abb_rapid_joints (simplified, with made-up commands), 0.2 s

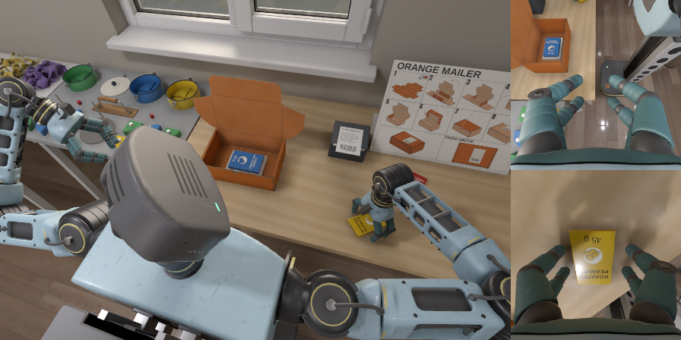R joints 108 82 -121 121 -94 78 0, 386 -339 19, 0 0 -100, -78 -62 0, 81, tips 19 -49 131, 19 49 131, -19 49 131, -19 -49 131. L joints 140 111 -103 112 -43 114 -150, 275 365 270, 0 -71 -71, -100 -1 0, 35, tips 18 25 131, 19 -25 130, -19 -26 131, -19 26 131. Torso joints 612. Base. Camera -52 -188 821, 54 23 -81, 30 -95 -7
T_ROB_R: MoveAbsJ [108.1,81.5,-120.6,120.6,-94.1,77.8,0.2], v10, fine, tool0;
T_ROB_R: g_MoveTo 81.3;
T_ROB_R: Set_thumb [18.7,-49.0,131.2];
T_ROB_R: Set_index [18.6,48.5,131.1];
T_ROB_R: Set_middle [-18.6,48.6,131.3];
T_ROB_R: Set_ring [-18.6,-48.9,131.2];
T_ROB_L: MoveAbsJ [140.2,110.6,-103.4,112.1,-42.7,113.9,-149.9], v10, fine, tool0;
T_ROB_L: g_MoveTo 34.5;
T_ROB_L: Set_thumb [18.4,25.4,130.9];
T_ROB_L: Set_index [18.6,-25.3,130.5];
T_ROB_L: Set_middle [-18.6,-25.9,131.2];
T_ROB_L: Set_ring [-18.6,25.7,130.7];
Set_torso [611.8];
Set_base [0.0,0.0,0.0];

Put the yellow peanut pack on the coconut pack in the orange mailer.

T_ROB_R: MoveAbsJ [107.5,81.6,-120.8,120.7,-94.8,76.9,0.4], v30, fine, tool0;
T_ROB_R: g_MoveTo 81.4;
T_ROB_R: Set_thumb [18.7,-48.7,131.1];
T_ROB_R: Set_index [18.6,49.6,130.5];
T_ROB_R: Set_middle [-18.6,48.8,130.7];
T_ROB_R: Set_ring [-18.6,-49.0,130.6];
T_ROB_L: g_MoveTo 34.9;
T_ROB_L: Set_thumb [18.4,25.0,131.2];
T_ROB_L: Set_index [18.6,-25.6,130.5];
T_ROB_L: Set_middle [-18.6,-26.4,130.5];
T_ROB_L: Set_ring [-18.6,26.0,130.7];
Set_base [-0.3,0.1,0.0];
